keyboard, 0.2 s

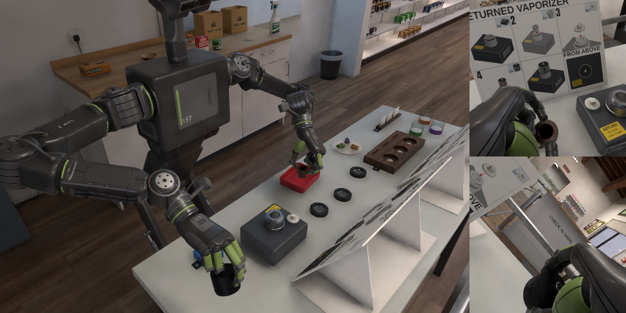R -36 566 424, 22 89 -40, 75 -42 -51, 45, tips 15 15 124, 24 75 125, 7 77 126, -10 43 56, -22 42 51. L 185 595 808, -34 87 -36, -72 1 70, 18, tips 17 -24 107, 18 -68 108, 6 -45 62, -10 -42 56, -22 -42 51. Base. Camera 734, -2 55 84, 100 3 0

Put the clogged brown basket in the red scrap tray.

R> x15 L> d13 f9 w42 e1 x15
